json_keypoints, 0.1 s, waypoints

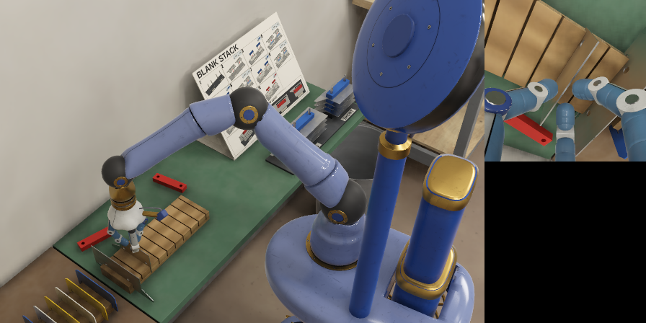R 516 260 95, 0 1 -100, 16 99 1, 17, tips 0 -16 147, 14 8 146, -14 8 146. Base. Camera -226 1026 1379, 34 -63 -70, -88 -47 -1
{"arm": {"points": [516.1, 259.2, 215.3, 513.2, 242.2, 95.1, 518.9, 278.3, 95.5], "thumb": [0.0, -16.3, 146.7], "index": [13.8, 8.2, 146.3], "middle": [-14.3, 8.4, 146.4]}, "base": [0.0, 0.0, 0.000]}

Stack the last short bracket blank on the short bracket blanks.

{"arm": {"points": [516.3, 259.8, 196.7, 514.2, 248.0, 76.5, 518.6, 274.0, 76.8], "thumb": [0.0, -9.9, 146.7], "index": [9.8, 6.2, 146.3], "middle": [-10.3, 6.4, 146.4]}, "base": [0.1, 0.0, 0.000]}
